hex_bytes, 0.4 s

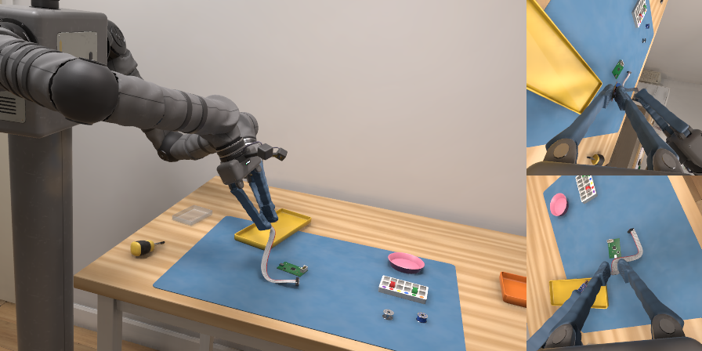R 54 436 1055, 51 86 -3, -45 25 -86, 16. L 56 453 1177, 34 61 -72, 6 -78 -63, 3. Camera 548, 3 30 95, 99 -10 0

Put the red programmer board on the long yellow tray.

7CD7DB88D8BC7B14ACFF68C16BF72090171373EFF6
